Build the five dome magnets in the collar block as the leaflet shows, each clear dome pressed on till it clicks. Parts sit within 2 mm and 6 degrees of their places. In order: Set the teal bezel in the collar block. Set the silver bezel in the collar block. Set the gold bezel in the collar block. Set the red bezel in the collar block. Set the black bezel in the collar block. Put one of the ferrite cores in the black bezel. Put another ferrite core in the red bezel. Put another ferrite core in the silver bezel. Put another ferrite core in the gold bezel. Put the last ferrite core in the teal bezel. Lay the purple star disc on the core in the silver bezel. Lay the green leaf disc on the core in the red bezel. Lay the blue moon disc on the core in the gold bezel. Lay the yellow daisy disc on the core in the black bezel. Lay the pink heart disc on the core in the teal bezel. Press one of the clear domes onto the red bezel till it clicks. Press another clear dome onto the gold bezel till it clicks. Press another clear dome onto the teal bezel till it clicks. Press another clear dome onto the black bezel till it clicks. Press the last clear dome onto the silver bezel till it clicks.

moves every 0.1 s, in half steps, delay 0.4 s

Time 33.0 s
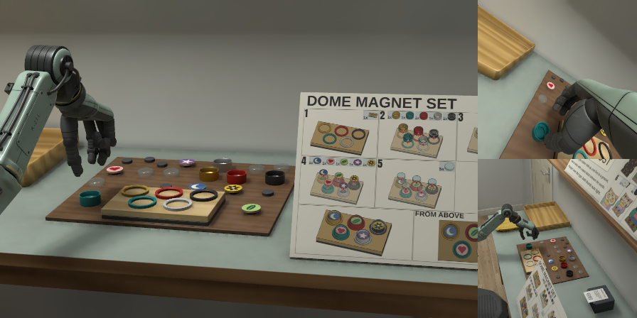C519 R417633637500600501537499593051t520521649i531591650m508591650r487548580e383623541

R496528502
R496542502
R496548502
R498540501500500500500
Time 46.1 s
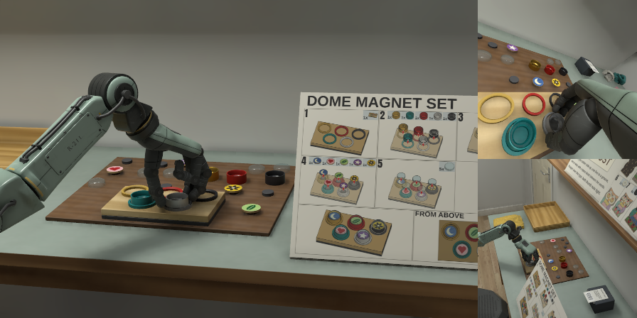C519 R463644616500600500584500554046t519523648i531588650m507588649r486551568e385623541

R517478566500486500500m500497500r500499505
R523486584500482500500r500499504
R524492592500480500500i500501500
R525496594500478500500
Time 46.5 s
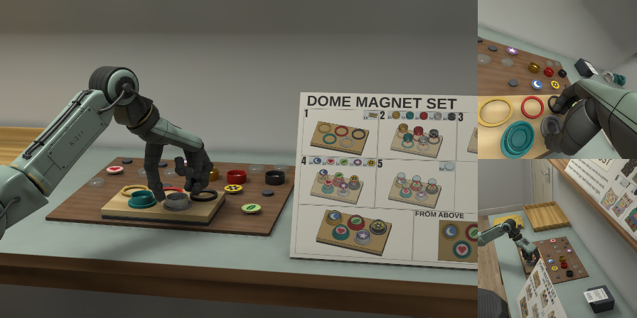C519 R463641618500600500584500555052t519521648i531590650m508594650r486550574e387623543

R525502594502478499500r500500501
R525506594502480499500
R524512592502480499500
R523516586504480498500
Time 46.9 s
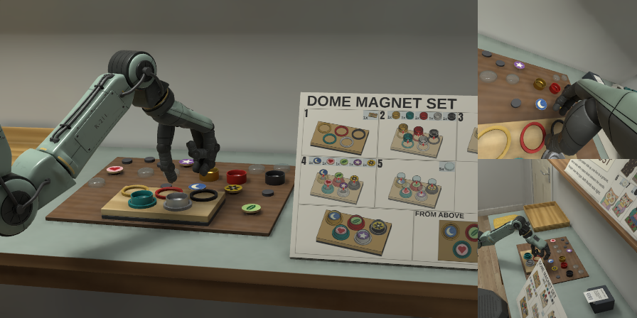C519 R468637635500600499576501565051t519521648i531591650m508591650r487549579e398620556

R518522568504484498500
R513526551502488499500
R508524529
R504518514504498498500
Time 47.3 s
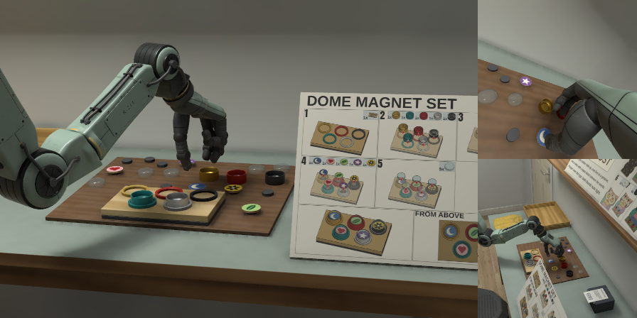C519 R473639656500600498564501577052t519521648i531591650m508591650r487549580e408614570

R502510504
hold
R499502498
hold
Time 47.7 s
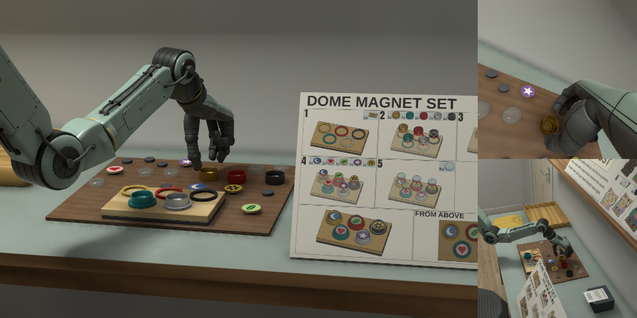C519 R477644668500600498556501583052t519521648i531591650m508591650r487549580e412610577

hold
hold
R500508500
R500516500t501501500i500499500m500499500
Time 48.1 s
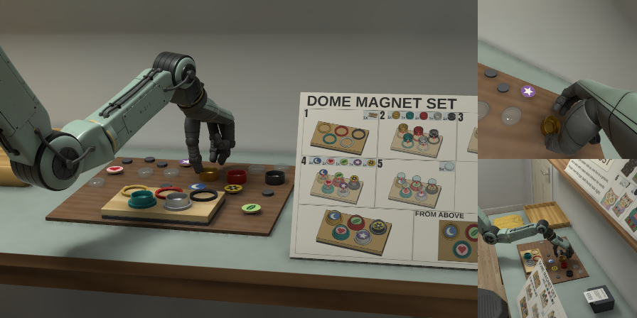C519 R477645669501600500556500583052t519521648i531591650m508591650r487549580e412610576

R500520500t501505500i500496500m500495500
R500518500
R500512500i500496500m500495500
Rt500503500i500496500m500495500
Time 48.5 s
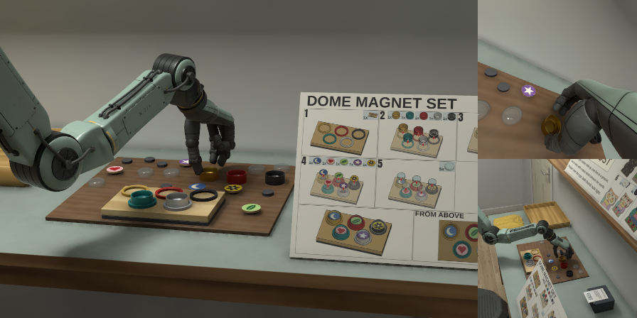C519 R477647669501600500556500583052t519521648i531591650m508591650r487549580e412610576

Ri500496500m500495500
Rt500498500i500496500m500499500
Ri500496501m500501500
Ri500496500
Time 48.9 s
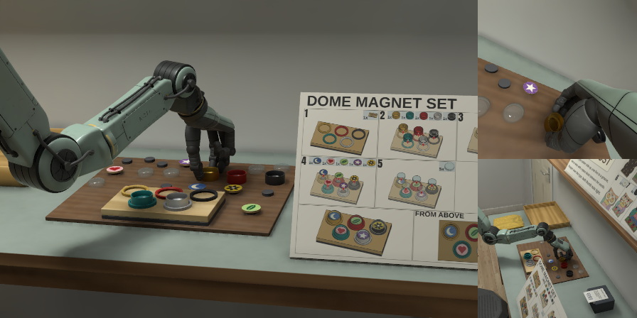C519 R477650669501600500556500583042t520525648i531587650m508586650r487549580e411611575

R500498500i500495500
R497486499i500494500
R493474494t500507499i500497499m500497499r500500499
R475462478t501513498i499496498m500494498r500500496
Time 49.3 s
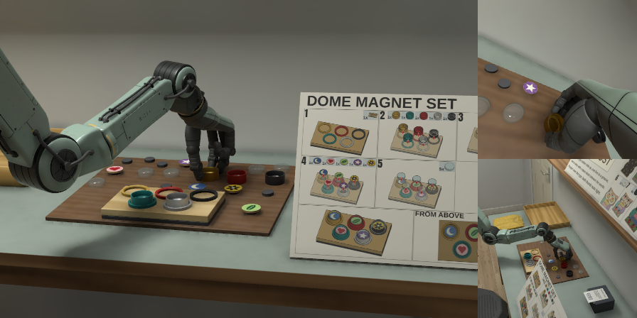C519 R477650669501600500556500583041t520523648i531582650m508585650r487549580e411611575

R455458461t500511499i499497499
R439464448t500508499i499497499m500495499r500500496
R429474441t499496502i501501502m500500502r500500503
R425484436t499498502i501499501m500498502
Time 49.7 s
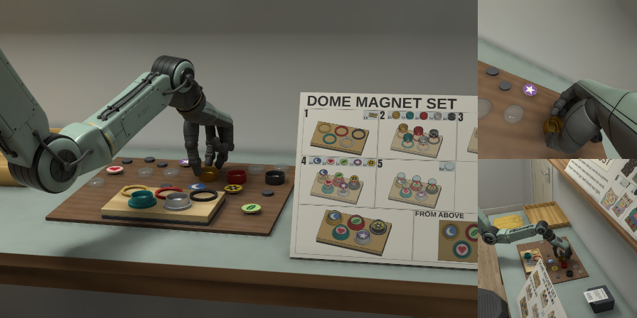C519 R475646668501600500556499583035t520526648i531577650m508584650r487549579e411611575

R425492436t500500501m500497501
R427498436497498503500t500504500i500495500m500495500
R428502437t500506500i500495500m500495500
R439508448i500495500m500495500
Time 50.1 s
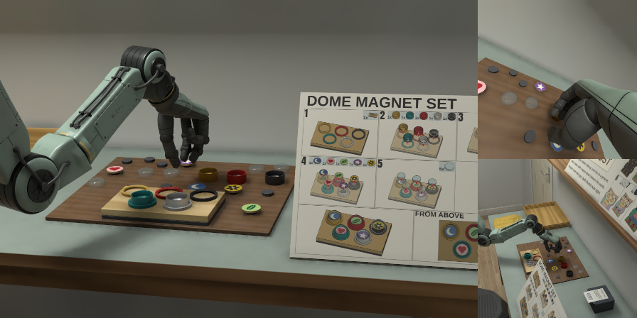C519 R462638656501600501556498582025t520533648i530575650m508579649r487548577e403617567

R452512459t500504500i500495500m500495500
R469514474t500504500i500495500m500495500
R483512486t500504500i500495500m500495500
R493508494t500504500i500495500m500495500
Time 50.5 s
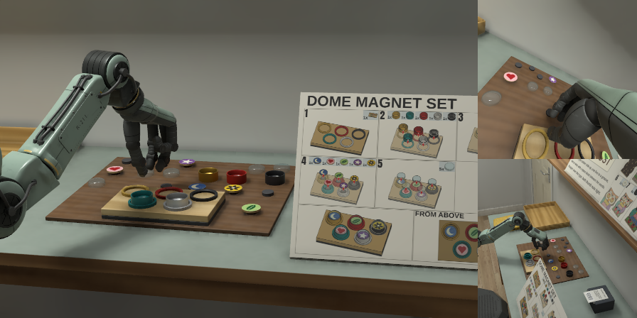C519 R446638642501600501556499583017t520536649i531570650m508574650r487549580e392622553

Rt500505500m500495500
Rt500505500m500495500
Rt500505500
Rt500501500i500505500m500504500
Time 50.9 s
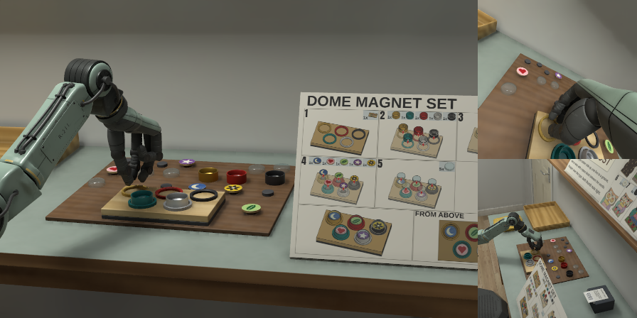C519 R440641637500600500556500583006t520541649i531565650m508568650r487549580e386623545

R503496503t500495500i500509500m500508500
R509490507t500491500i500512500m500511500
R520488517t500489500i500512500m500511500
R531488528t500489500i500512500m500512500
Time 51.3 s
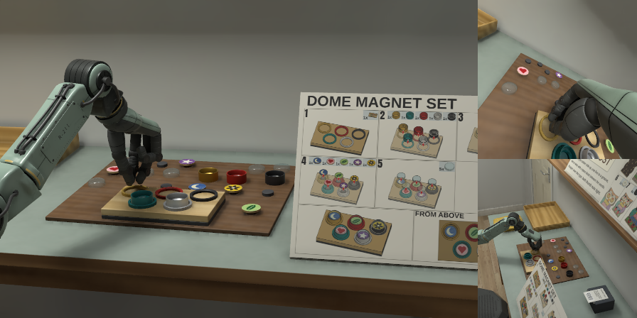C519 R440641637500600500556500583000t520546649i531562650m508562650r487549580e386623545

R544490538t500489500i500511500m500512500
R553494543t500488500i500511500m500511500
R556496546t500489500i500510500m500510500
R555498548
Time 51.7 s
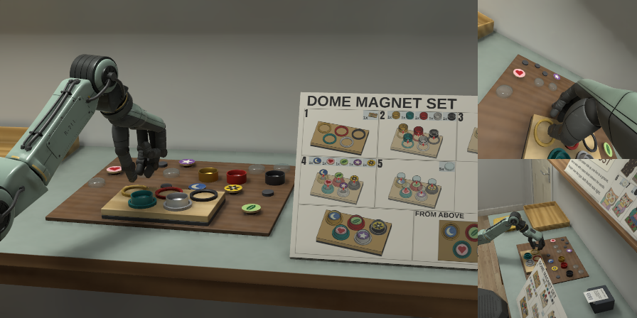C519 R443639640500600500556500583019t520537649i531575650m508575650r487549580e388623548

R555500548
R556504546
R556508546502502499500
R554510544
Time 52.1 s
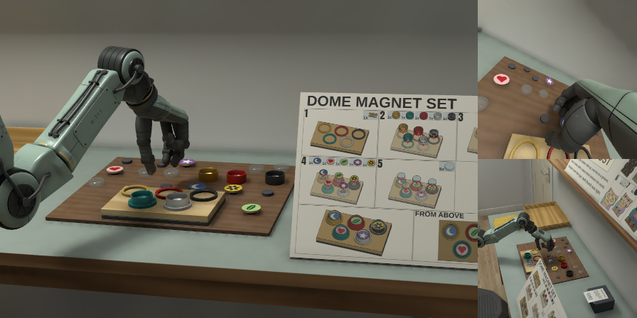C519 R454638649499600499556501583046t520523649i531589650m508589650r487549580e396620559

R548514541
R541516535
R531518526
R520520517
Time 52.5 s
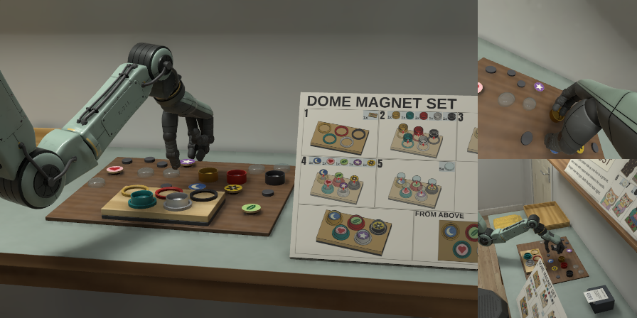C519 R467639660499600499556501583050t520521649i531591650m508591650r487549580e405615569

R510518509
R503512503
R500506500
hold
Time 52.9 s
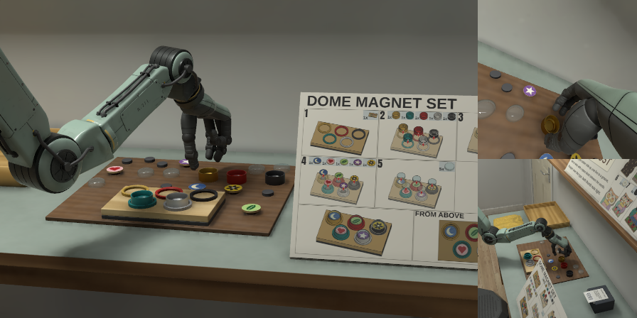C519 R475643667499600499556501583051t520521649i531591650m508591650r487549580e412611575

hold
R500510500
R500518500t500503500i500498500m500498500
R500520500t500506500i500495500m500495500
